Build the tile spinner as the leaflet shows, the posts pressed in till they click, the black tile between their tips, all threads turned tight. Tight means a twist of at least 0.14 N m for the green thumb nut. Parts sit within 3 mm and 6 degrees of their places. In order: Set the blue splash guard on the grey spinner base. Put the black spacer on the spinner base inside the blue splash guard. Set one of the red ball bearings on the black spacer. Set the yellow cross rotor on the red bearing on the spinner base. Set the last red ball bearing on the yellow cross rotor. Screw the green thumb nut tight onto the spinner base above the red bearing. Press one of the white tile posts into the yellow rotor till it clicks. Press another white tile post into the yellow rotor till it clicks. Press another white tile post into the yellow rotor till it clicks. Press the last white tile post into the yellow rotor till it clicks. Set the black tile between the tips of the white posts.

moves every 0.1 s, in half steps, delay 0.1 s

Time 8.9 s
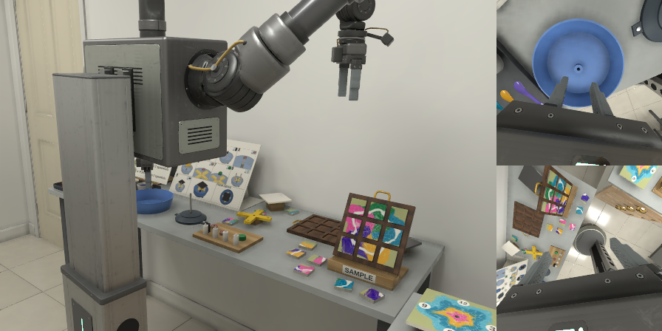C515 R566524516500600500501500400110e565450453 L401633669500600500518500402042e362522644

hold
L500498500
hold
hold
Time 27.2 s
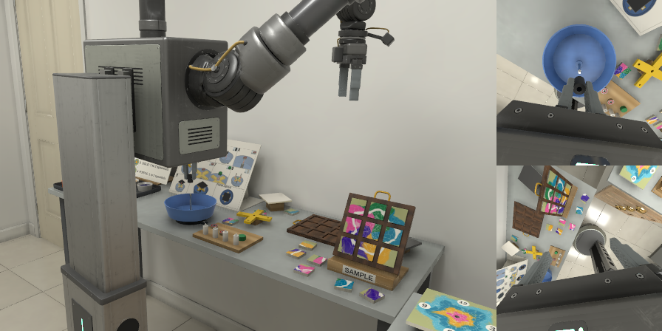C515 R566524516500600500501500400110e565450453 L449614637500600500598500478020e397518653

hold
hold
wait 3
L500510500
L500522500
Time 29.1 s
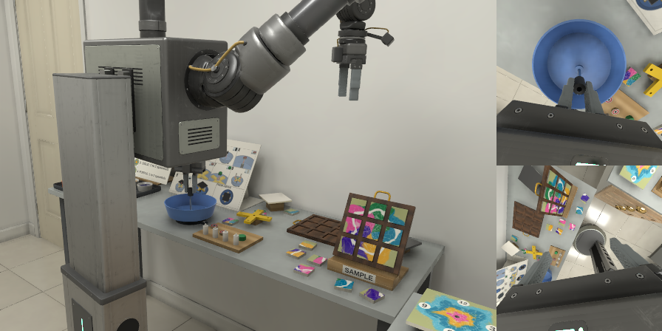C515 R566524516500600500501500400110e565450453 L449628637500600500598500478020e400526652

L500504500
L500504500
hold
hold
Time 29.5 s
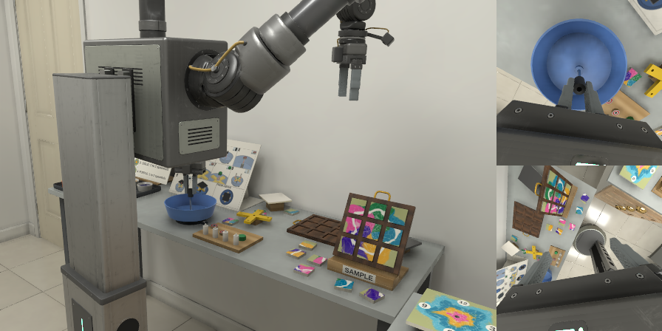C515 R566524516500600500501500400110e565450453 L449629637500600500598500478020e400527652

hold
L500516500
L500534500
L500550500
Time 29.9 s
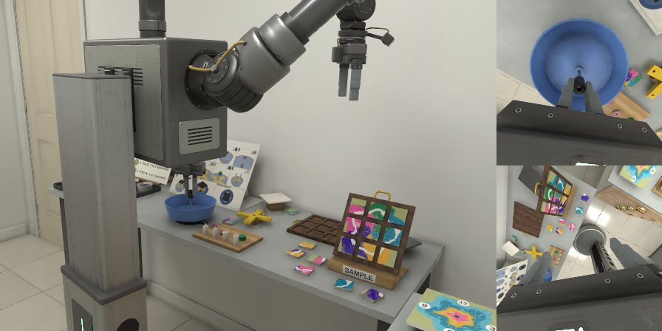C515 R566524516500600500501500400110e565450453 L449631637500600500597500478020e400528652

L500556500
L500550500
L500536500
L500518500
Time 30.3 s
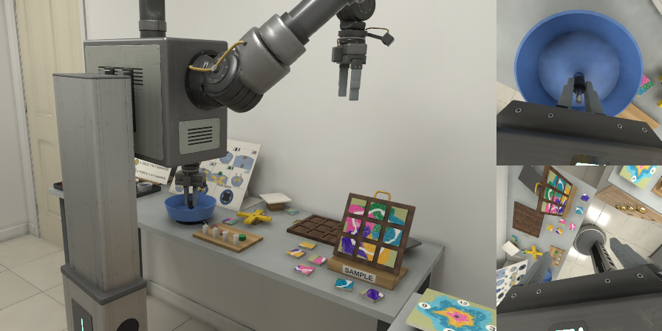C515 R566524516500600500501500400110e565450453 L450642637500600500598500478020e402534651

hold
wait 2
L500502500500500500517
hold
hold
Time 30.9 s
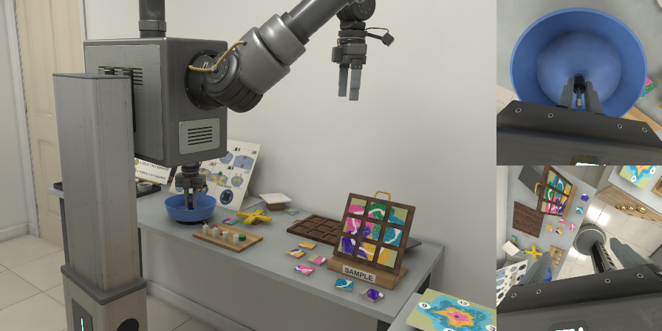C515 R566524516500600500501500400110e565450453 L450643637500600500598500478020e403536650

hold
L500496500
L498480498
L500462498
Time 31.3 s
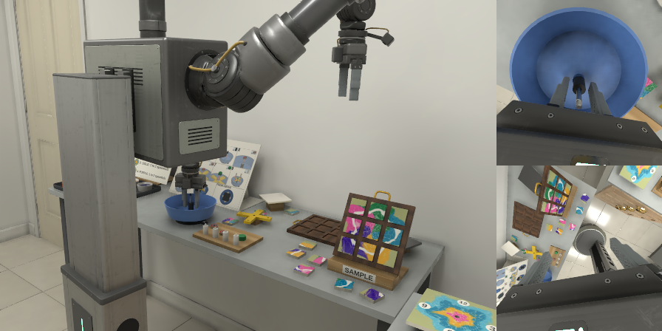C515 R566524516500600500501500400110e565450453 L450643637500600500598500478037e403536650

L500436500e490454510
L502418498498500500507
L512424488
L526444472
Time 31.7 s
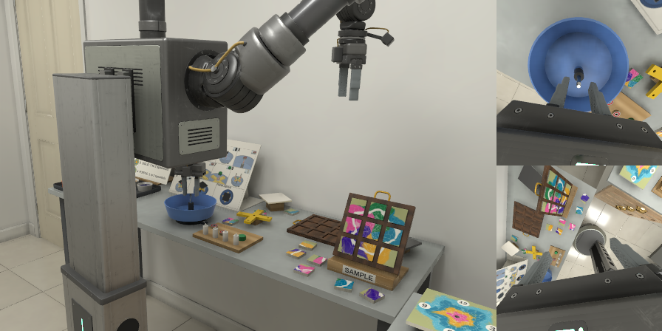C515 R566524516500600500501500400110e565450453 L450629636500600500598500478041e401528652

L545472451
L561498435
L569522423
L569538425e602536478
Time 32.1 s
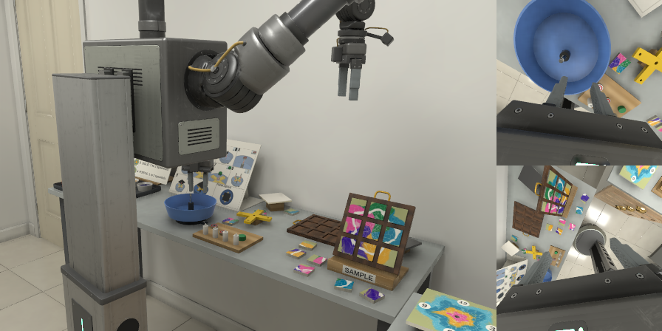C515 R566524516500600500501500400110e565450453 L460625625500600500598500478044e410526652

L563550431
L553554441
L539546453
L527532470
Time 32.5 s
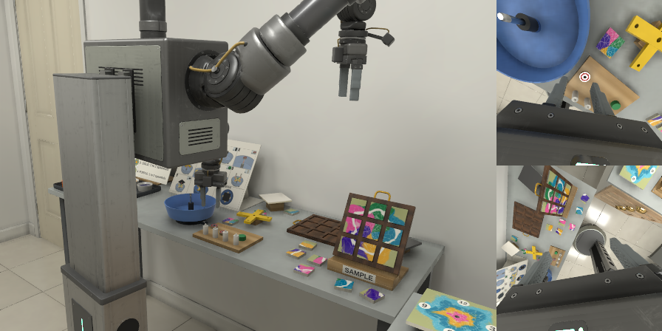C515 R566524516500600500501500400110e565450453 L472635612500600500598500478044e429535646

L514516486
hold
hold
hold
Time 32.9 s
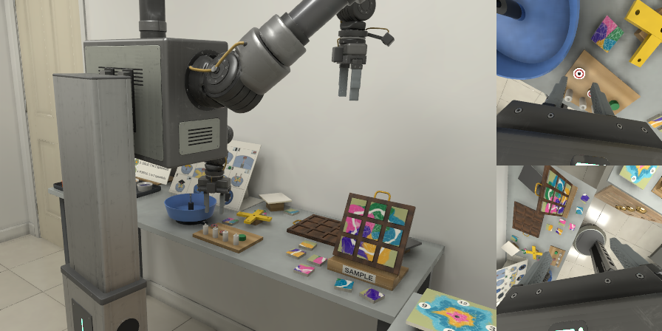C515 R566524516500600500501500400110e565450453 L475638609500600500598500478044e434539644

hold
hold
hold
L500518500
L500538500
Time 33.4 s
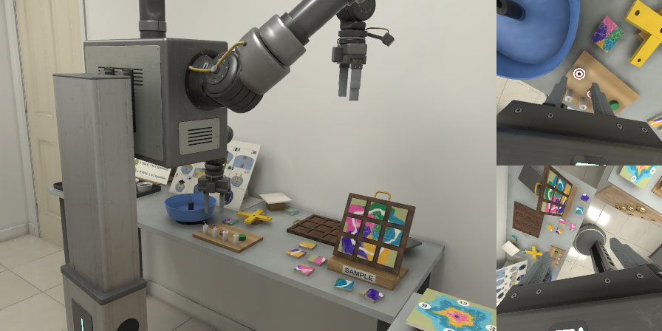C515 R566524516500600500501500400110e565450453 L475638609500600500598500478044e434539644

L500554500
L500558500
L498548500
L498532500
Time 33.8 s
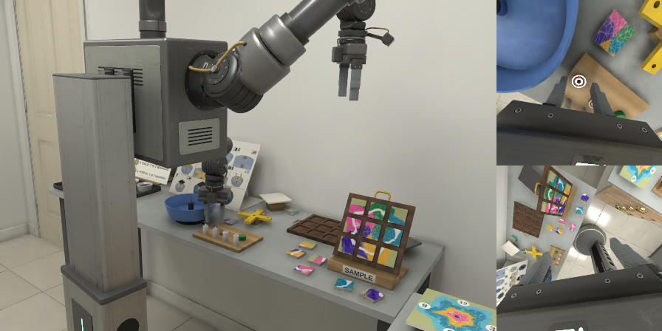C515 R566524516500600500501500400110e565450453 L475649609500600499598500478044e434545641

L500514500
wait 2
L500500500
hold
L500500500502500500460
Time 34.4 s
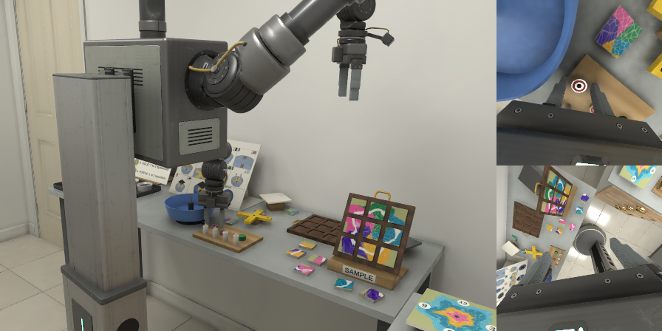C515 R566524516500600500501500400110e565450453 L475652609500600500598500478044e434548640

L500500500502500500460
L500500498500500500460
L500500498500500500473
hold
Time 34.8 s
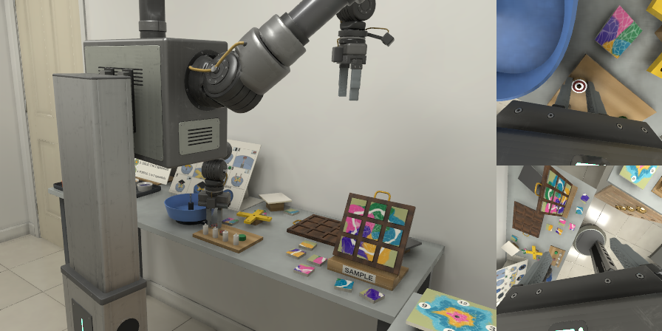C515 R566524516500600500501500400110e565450453 L475652609500600500598500478026e434548640

hold
L498494500
L500482500
L500464500e502472510
L500450500e502462514
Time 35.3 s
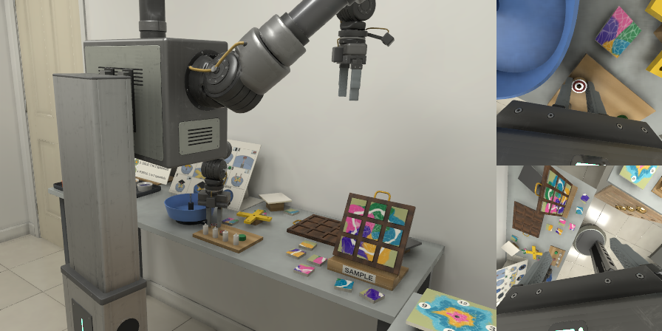C515 R566524516500600500501500400110e565450453 L475651609500600501597500478026e434547641

L500448500e500462514
L500456500
L500470500
hold
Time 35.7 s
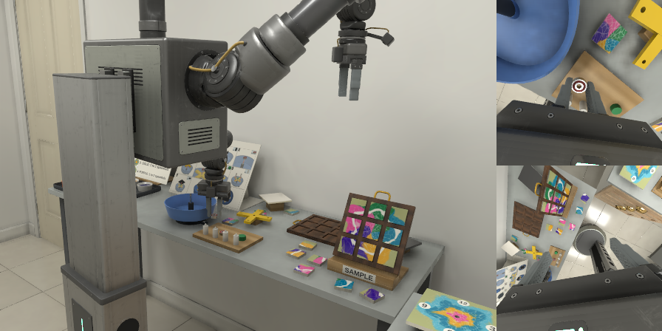C515 R566524516500600500501500400110e565450453 L475641609500600501597500478026e435540643

hold
hold
L494490514
L487476532
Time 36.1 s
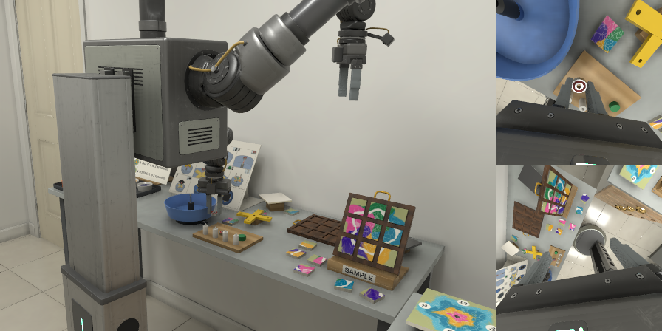C515 R566524516500600500501500400110e565450453 L475639609500600500598500478026e435539643

L479460556
L469450571498500500500
L455450579
L439456579
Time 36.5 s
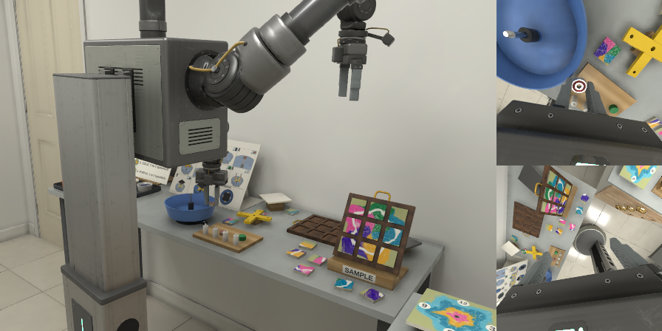C515 R566524516500600500501500400110e565450453 L471632619500600500597500478026e426532648

L423472569e406464520
L419486553e412474511
L431496537
L448498525
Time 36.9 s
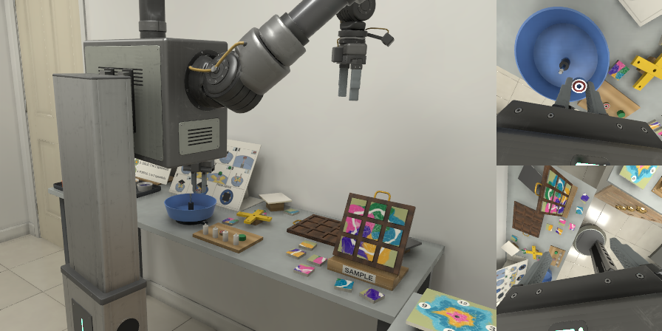C515 R566524516500600500501500400110e565450453 L456625634500600500597500478026e407525652

L474500510
hold
hold
hold
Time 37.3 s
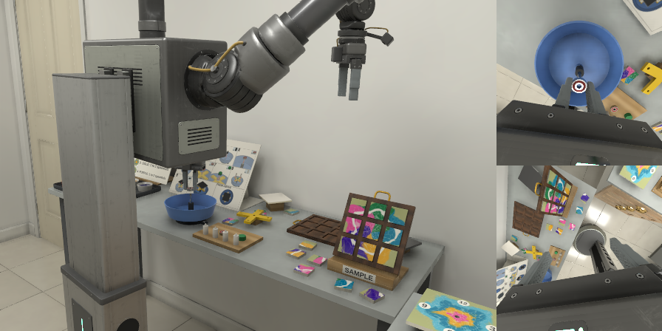C515 R566524516500600500501500400110e565450453 L449625637500600500597500478026e400524652

L500500500
L498508500
L498520500
L500526500
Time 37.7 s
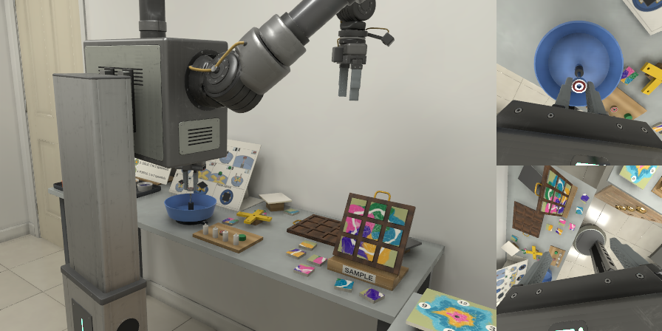C515 R566524516500600500501500400110e565450453 L449626637500600500597500478026e400525652

L502520500
L500514500
L500508500
L500506500
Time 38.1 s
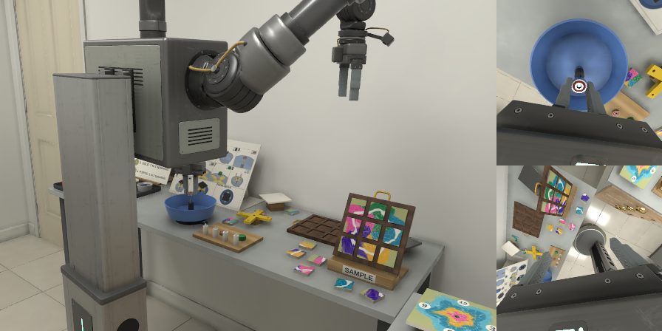C515 R566524516500600500501500400110e565450453 L449630637500600500597500478026e400527652

L500504500
L500504500
L500504500
hold
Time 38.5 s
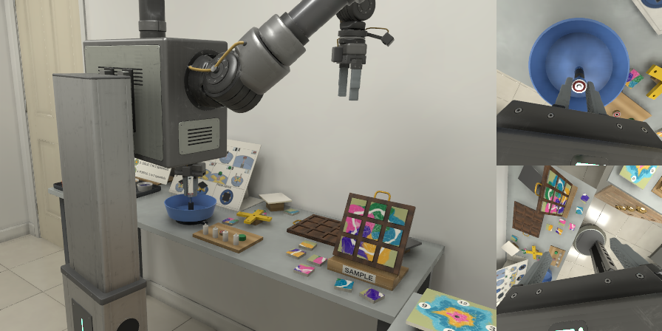C515 R566524516500600500501500400110e565450453 L449631637500600500597500478026e401528652

hold
hold
L500514500
L500528500
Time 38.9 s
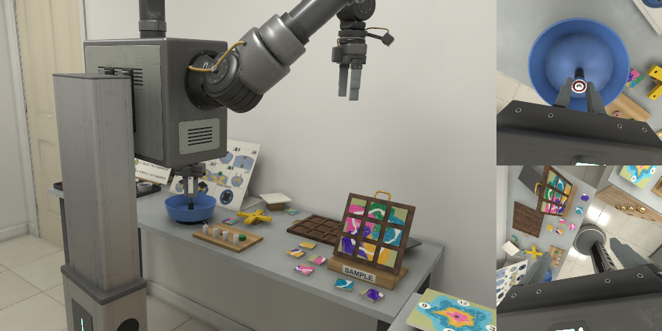C515 R566524516500600500501500400110e565450453 L450632637500600500597500478026e401528652

L500534500
L500528500
L498516500
hold
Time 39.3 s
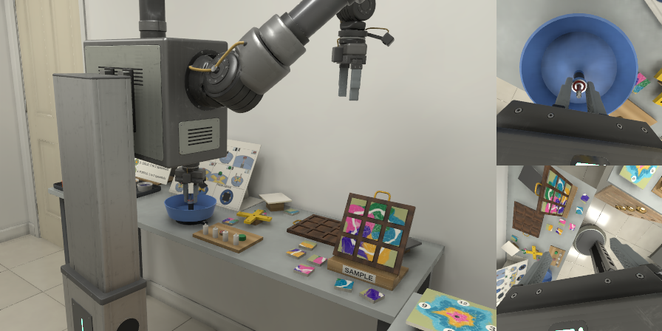C515 R566524516500600500501500400110e565450453 L450638637500600500598500478026e402532651

hold
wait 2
L500502500500500500517
hold
hold
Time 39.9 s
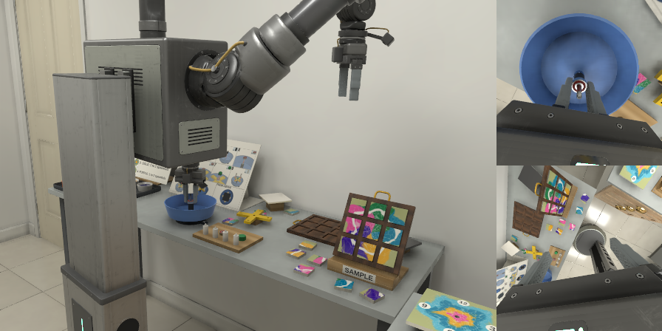C515 R566524516500600500501500400110e565450453 L449638637500600500597500478026e402533651

hold
hold
hold
L500490498
L500476498
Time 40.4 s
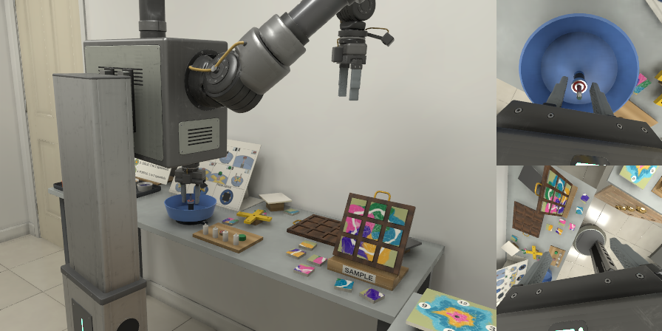C515 R566524516500600500501500400110e565450453 L449638637500600500597500478043e402533651

L502454500
L504434500
L518434498500494500531e512458506
L540450495500488500500
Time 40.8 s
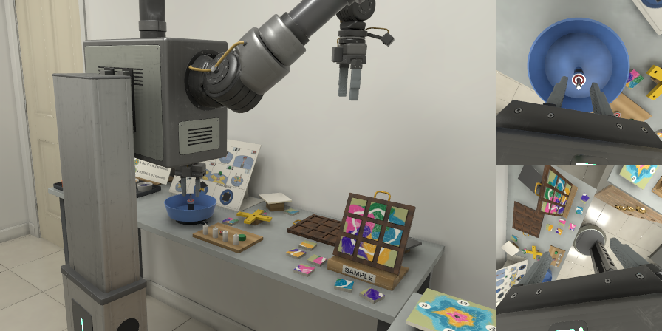C515 R566524516500600500501500400110e565450453 L450630637500600500597500478043e400528652

L568472495500482500500
L588488493500476502500
L600498492500472502500
L604506490500470500500
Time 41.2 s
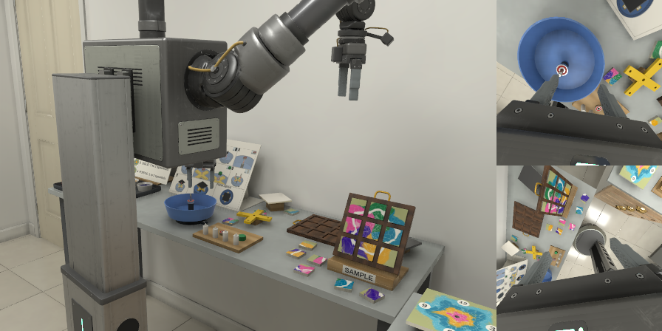C515 R566524516500600500501500400110e565450453 L462622636500600500600500490074e412524652

L604514490500472500500
L600522490500472500500
L600530490500472498500
L598538490502472498500
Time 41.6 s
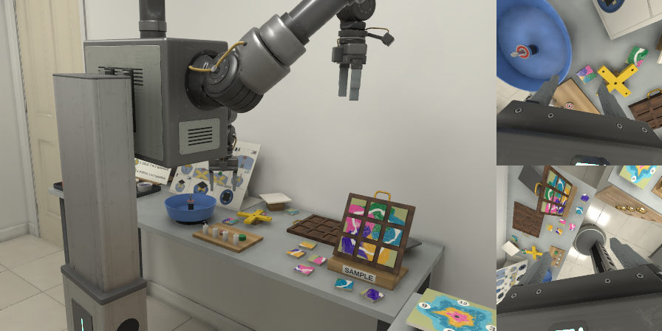C515 R566524516500600500501500400110e565450453 L484625634499600500599501511074e432528647

L592540492502474500500
L588538493500476500500e587526447
L574532493500480498500
L554524495502486498500
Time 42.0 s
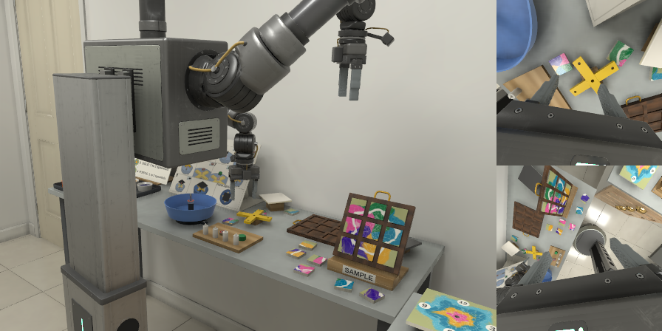C515 R566524516500600500501500400110e565450453 L503633632499600499595501530074e450535637

L532514497502492500500
hold
hold
L498500502
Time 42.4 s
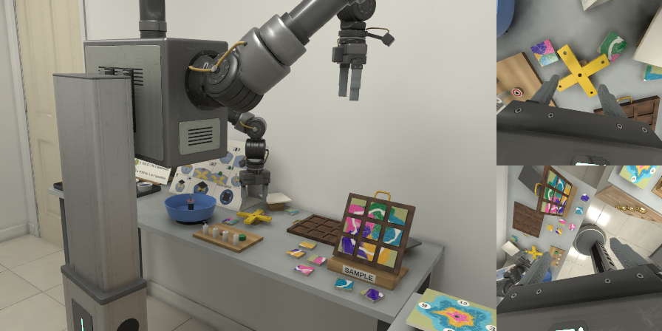C515 R566524516500600500501500400110e565450453 L511636631499600500593500536074e458537631

hold
hold
hold
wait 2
L500518500
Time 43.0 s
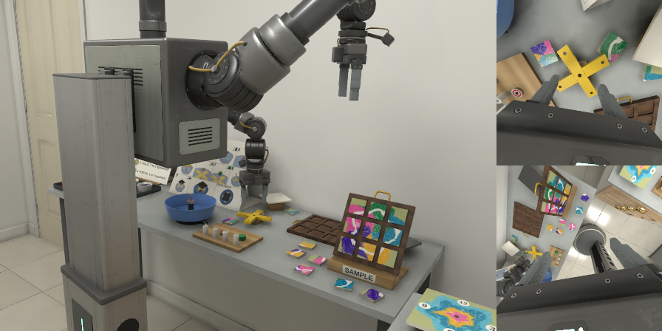C515 R566524516500600500501500400110e565450453 L511636631500600500593500536074e458537631

L502536498
L504552498
L504556498
L502548498
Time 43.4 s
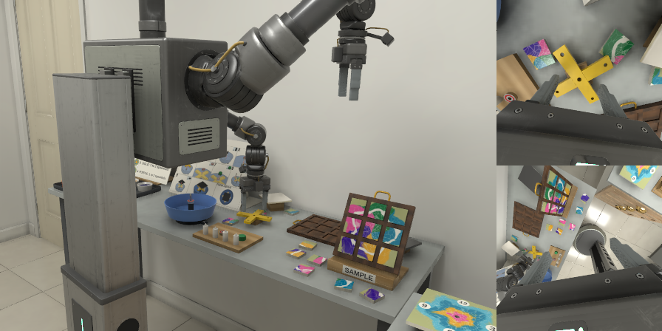C515 R566524516500600500501500400110e565450453 L512644631500600500593500536074e460542628

L500530500
L500514500
hold
hold
